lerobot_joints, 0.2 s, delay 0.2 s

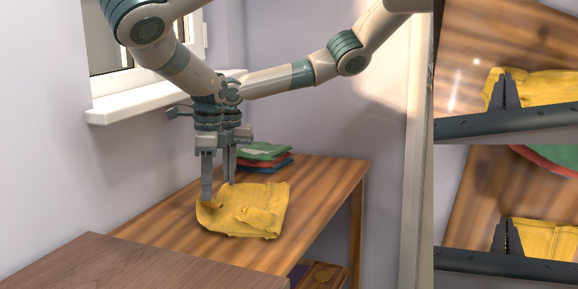R joints 40 -9 -65 52 31 -77 110, 578 114 802, 6 2 -100, -82 -56 -6, 3. L joints 54 55 -102 111 -134 62 -65, 441 321 856, 8 3 -100, 69 -72 4, 2. Torso joints 942. Base. Camera -388 1034 1285, 71 -65 -27, -68 -73 -5
{"right_j1.pos": 40.3, "right_j2.pos": -8.6, "right_j3.pos": -64.9, "right_j4.pos": 51.9, "right_j5.pos": 30.6, "right_j6.pos": -77.3, "right_j7.pos": 110.0, "right_grip.pos": 2, "left_j1.pos": 54.2, "left_j2.pos": 54.7, "left_j3.pos": -102.1, "left_j4.pos": 111.3, "left_j5.pos": -134.2, "left_j6.pos": 61.8, "left_j7.pos": -64.6, "left_grip.pos": 2, "t1.pos": 941.9, "forward.pos": 0.0, "left.pos": 0.0, "turn_left.pos": 0.0}

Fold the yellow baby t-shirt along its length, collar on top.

{"right_j1.pos": 40.2, "right_j2.pos": -7.5, "right_j3.pos": -66.7, "right_j4.pos": 53.6, "right_j5.pos": 30.4, "right_j6.pos": -75.2, "right_j7.pos": 111.7, "right_grip.pos": 2, "left_j1.pos": 54.4, "left_j2.pos": 54.3, "left_j3.pos": -102.1, "left_j4.pos": 109.2, "left_j5.pos": -139.4, "left_j6.pos": 60.4, "left_j7.pos": -66.9, "left_grip.pos": 0, "t1.pos": 943.1, "forward.pos": 0.0, "left.pos": 0.1, "turn_left.pos": 0.0}
